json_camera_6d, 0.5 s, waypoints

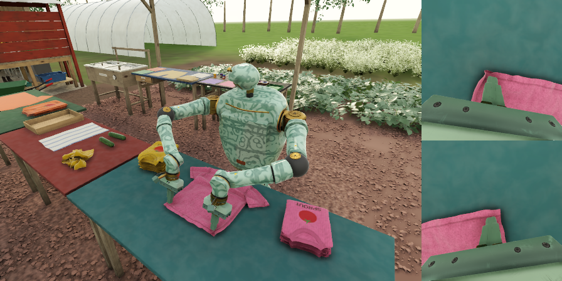R -196 288 1058, -13 95 28, -81 -27 52, 0. L 12 358 918, -15 95 28, -81 -28 52, 0. Base. Camera 786, -2 -88 -48
{"right": {"position": [-0.196, 0.288, 1.058], "rotation": [-0.571, 0.162, -0.805, -0.811, -0.267, 0.521], "gripper": 0.000}, "left": {"position": [0.012, 0.358, 0.918], "rotation": [-0.571, 0.151, -0.807, -0.808, -0.280, 0.519], "gripper": 0.000}, "base": [0.000, 0.000, 0.000]}

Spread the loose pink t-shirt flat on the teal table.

{"right": {"position": [-0.195, 0.300, 1.065], "rotation": [-0.575, 0.156, -0.803, -0.807, -0.272, 0.524], "gripper": 0.000}, "left": {"position": [0.013, 0.371, 0.925], "rotation": [-0.571, 0.152, -0.807, -0.808, -0.280, 0.519], "gripper": 0.000}, "base": [0.000, 0.000, 0.000]}
